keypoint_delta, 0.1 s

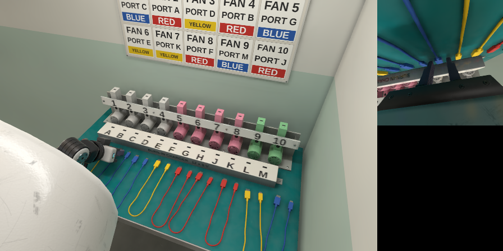R -276 673 647, 26 70 67, -93 0 36, 31. Base. Camera 691, -1 65 76, 100 1 0

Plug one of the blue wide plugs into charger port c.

R500504502499500500499500500
